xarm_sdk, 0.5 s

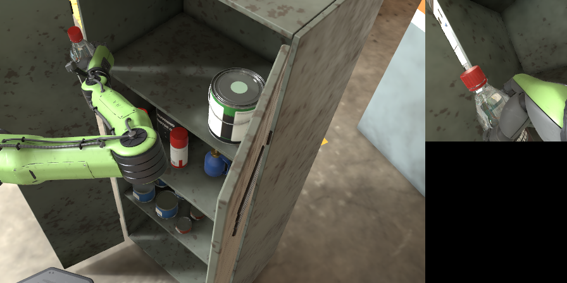R 477 -173 531, 36 82 -45, 93 -31 18, 64, tips 15 11 124, 20 89 127, 3 90 125, -13 89 122. Camera -332 -718 1338, 61 11 -78, 26 -96 6
arm.set_servo_cartesian([476.7, -172.9, 531.4, 157.9, -61.0, 91.2])
arm.set_gripper_position(562)
arm.move_thumb(15.0, 11.3, 124.4)
arm.move_index(19.7, 89.3, 126.7)
arm.move_middle(3.4, 90.4, 125.3)
arm.move_ring(-13.3, 89.1, 121.6)

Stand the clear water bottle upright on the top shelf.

arm.set_servo_cartesian([493.8, -195.1, 562.3, 148.4, -62.5, 91.9])
arm.set_gripper_position(432)
arm.move_thumb(17.3, 55.0, 111.5)
arm.move_index(20.6, 74.1, 126.9)
arm.move_middle(4.4, 68.0, 122.1)
arm.move_ring(-12.7, 83.7, 121.6)
